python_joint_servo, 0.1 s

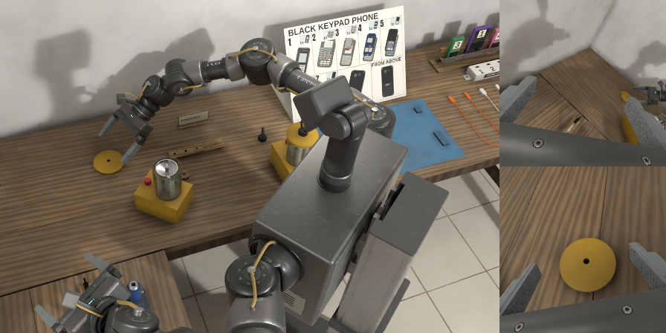R joints 85 18 -108 58 -22 26 -105, 721 -39 60, 24 74 -63, 95 -32 0, 110. L joints 81 124 -38 143 -47 13 -41, 335 471 413, 90 -16 -40, -8 -97 21, 110. Torso joints 676. Base. Camera -173 770 1405, 31 -56 -77, -84 -55 7
right.servo_j([1.475, 0.310, -1.882, 1.020, -0.379, 0.452, -1.824])
right.gripper.move(0.110)
left.servo_j([1.422, 2.172, -0.658, 2.496, -0.816, 0.229, -0.713])
left.gripper.move(0.110)
torso.move(0.676)
base.move(0.000, 0.000, 0.000)

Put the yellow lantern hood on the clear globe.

right.servo_j([1.462, 0.293, -1.884, 0.998, -0.372, 0.452, -1.828])
